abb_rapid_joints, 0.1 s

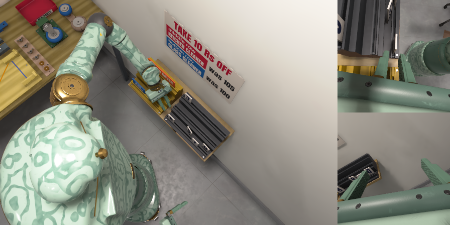R joints -30 48 -26 125 111 27 95, 326 -219 221, 90 32 -29, 28 -94 -18, 110. L joints 64 67 -118 99 -55 16 -87, 340 289 119, 23 -56 -79, -93 -37 -1, 21. Torso joints 545. Base. Camera 250 -129 1373, 7 29 -95, 97 -23 0
T_ROB_R: MoveAbsJ [-29.8,48.1,-26.1,125.4,110.5,27.5,94.5], vmax, fine, tool0;
T_ROB_R: g_MoveTo 110.0;
T_ROB_L: MoveAbsJ [63.9,67.3,-117.6,98.9,-55.3,16.3,-86.6], vmax, fine, tool0;
T_ROB_L: g_MoveTo 20.8;
Set_torso [544.8];
Set_base [0.0,0.0,0.0];

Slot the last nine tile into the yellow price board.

T_ROB_R: MoveAbsJ [-29.8,48.1,-26.0,125.3,110.5,27.3,94.7], vmax, fine, tool0;
T_ROB_L: MoveAbsJ [77.9,54.9,-133.2,97.8,-63.9,11.3,-65.3], vmax, fine, tool0;
Set_base [0.0,-0.2,0.0];
